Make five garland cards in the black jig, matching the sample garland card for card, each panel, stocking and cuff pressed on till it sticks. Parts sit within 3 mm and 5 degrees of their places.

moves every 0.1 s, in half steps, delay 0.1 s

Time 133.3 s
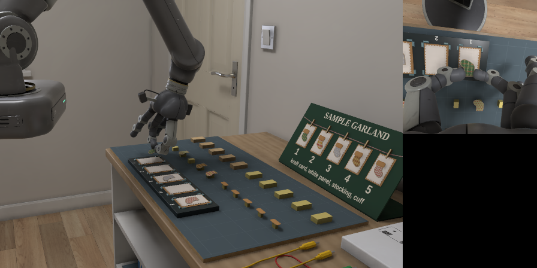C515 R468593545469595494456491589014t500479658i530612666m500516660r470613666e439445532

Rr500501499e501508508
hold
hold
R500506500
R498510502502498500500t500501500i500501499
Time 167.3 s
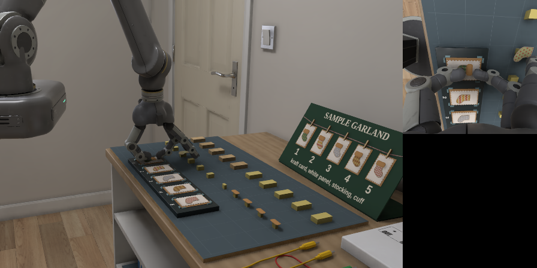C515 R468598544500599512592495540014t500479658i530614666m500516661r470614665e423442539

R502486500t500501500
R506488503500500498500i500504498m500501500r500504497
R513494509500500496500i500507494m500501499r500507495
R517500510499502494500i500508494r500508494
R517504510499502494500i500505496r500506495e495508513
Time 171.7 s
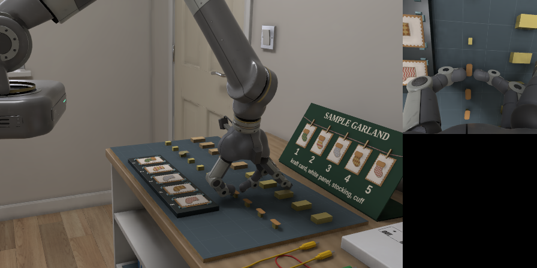C515 R523600489495596526591493541013t500481658i530625657m500517660r470622659e471460508

hold
Rt500505500m500495500r500502498
hold
Rm500495500
Rt500501500m500495500
Rt500499499m500499500
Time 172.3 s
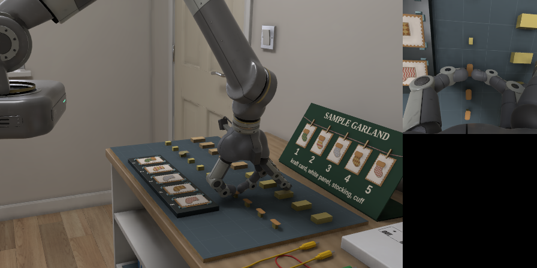C515 R523600489495596526591493541005t500485659i530625657m500513660r470621660e471460508

Rt500501498i500497502m500497498r500502498
Ri500493506r500499501
R500500500t500503499i500493506r500498502
Ri500494505r500497502
Ri500493505r500497502
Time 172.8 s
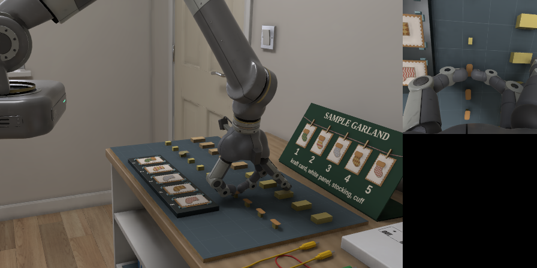C515 R523600489495596526591493541005t500484658i530618662m500512660r470620661e471460508

Ri500494504r500497502
R500494500t500502499r500494504
R500480500r500493505
R491470507498500500500
R478464520e468470523
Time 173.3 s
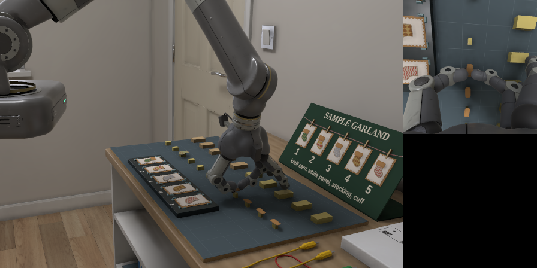C515 R522596489495596526591493541005t500485658i530612667m500513660r470613666e468457508

R457472536496500500500i500501500
R437488554494500499500r500501500
R428496563492500499500i500501499
R424498566492500499500
R422500566492502499500i500501499r500501499e436470542
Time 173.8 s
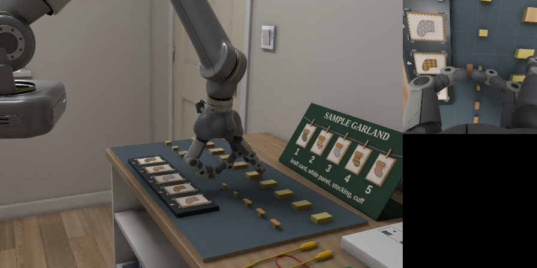C515 R507592502497598521591494541005t500485658i530613666m500513660r470614666e457449516

R422500564492502499500r500503498e434474543
R424498564494500501500e433476539
R424498566494500501500r500501499
R426502563492500499500r500502498
R428506561492500499500
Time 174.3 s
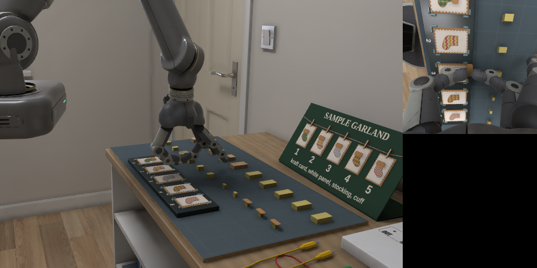C515 R486592520499599514592495540005t500485658i530614665m500513660r470616664e438441527

R444512548r500499501
R472522525498500500500
R493522507
Rt500501499r500500499
R500502500r500502498
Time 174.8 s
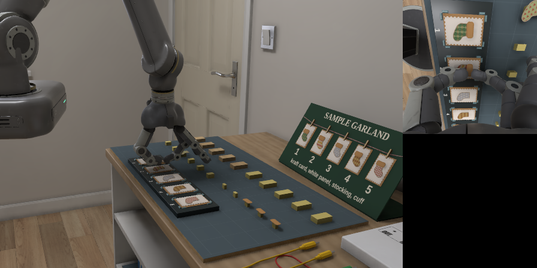C515 R476596528499599511592496540005t500485658i530614665m500513660r470615665e430441532

Rr500501499
Rr500499501
R500502498
R500506498500498500500
R500510498
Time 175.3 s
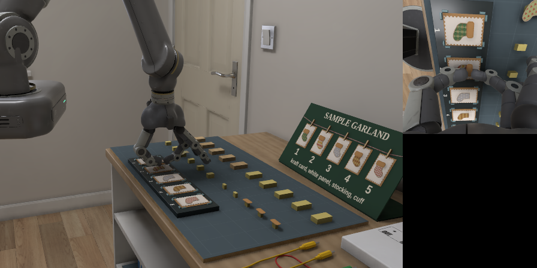C515 R476597528499599511591496540005t500484658i530614665m500512660r470615665e431441532

R502510500500498500500
R500506500
R500502498
hold
hold
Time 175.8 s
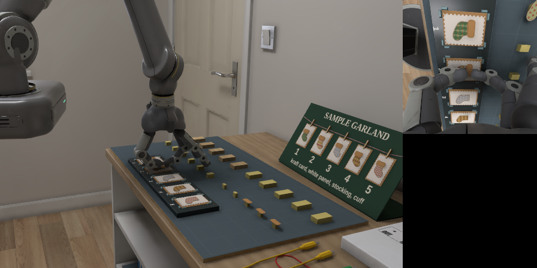C515 R476598528499599511591496541005t500484658i530614665m500512660r470615665e433442533

hold
Rt500501500m500499500
Rt500500501m500499500
Rt500498500m500502500
Rt500497500m500503500
Rt500496500m500504500
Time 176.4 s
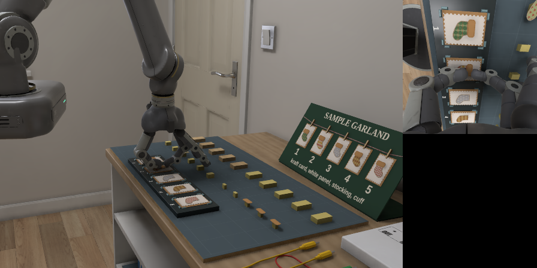C515 R476598528499599511591496541006t500484658i530614665m500513660r470615665e433442533

hold
Rm500501500
Rt500498500
hold
Rt500499500
hold
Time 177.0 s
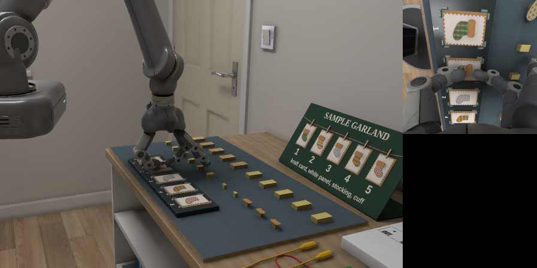C515 R476599528499599511591496541013t500480658i530614665m500516660r470615665e433442533

hold
Rt500501500i500505497r500504497
R500496500i500507494m500501500r500507494
R500488500i500507494r500507494
R502486502500500498500i500505496r500506495
R511490505500500496500
R517496508501500494500r500503498
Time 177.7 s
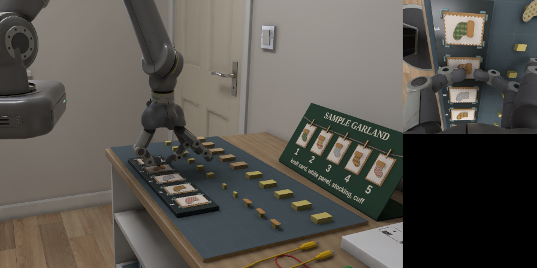C515 R476596528500599511591495541013t500481658i530619662m500517660r470623658e431441532

R519502510501500494500i500505496e499504508
R515506509499502494500e501508512
R505510506e507506505
R500512500e510506501
R500514498e512508503
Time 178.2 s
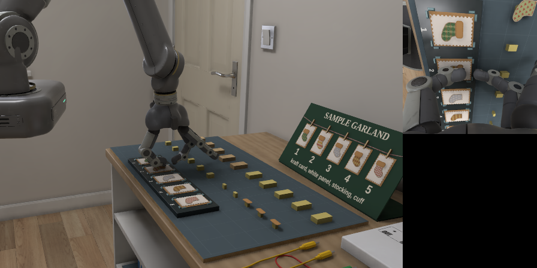C515 R480598530504599511591491540013t500481658i530625657m500517660r470623658e432442533

R500510500e508508503
Re506506501
Rt500499503
Rt500498503
Rt500498504
hold
Rt500497504
R502500500t500497504
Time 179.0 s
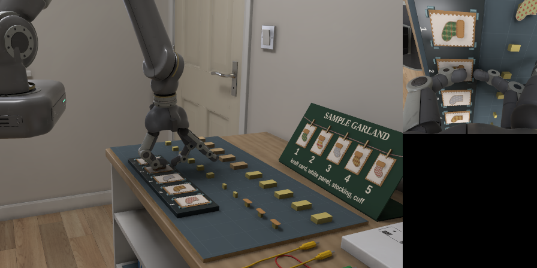C515 R480599530504599511591492540011t500482656i530625657m500517660r470623658e433443534

R502486500
R511476489502498500500t500497504
R529470469504498502500t500499501
R547476449504498504500t500501499
R560490434506498503500t500502498e549510471
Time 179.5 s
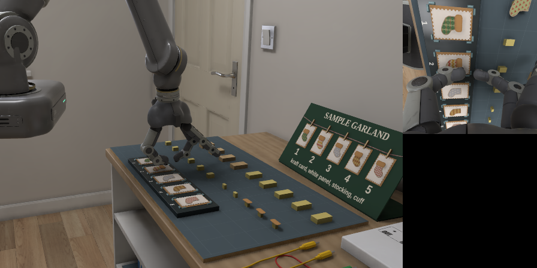C515 R483594527504599512591491541014t500479660i530625657m500517660r470623658e432440530

R565498427506498503500
R565500427506498503500
R565500427506498503500t500500499
R567500427504498504500
R567500427504498504500
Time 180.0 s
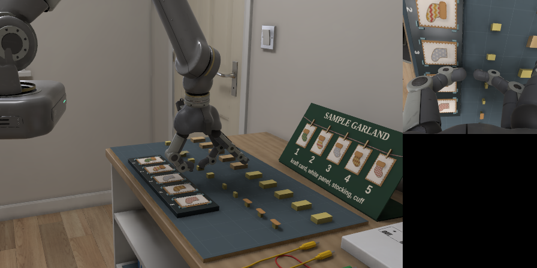C515 R502593505499598519590492543013t500481658i530625657m500517660r470623658e452446519

R565500427506498503500e561532462
R565500425506498503500e558536460
R565500427506498501500e554538455
R564504430506498501500
R560508432504498504500
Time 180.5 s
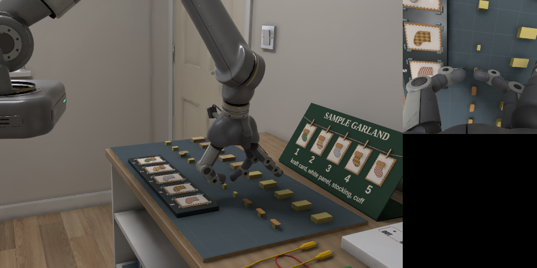C515 R521593485495597524589493545013t500481658i530625657m500517660r470623658e468456506

R545516449
R524524476502500500500
R506522495
R500510500
hold
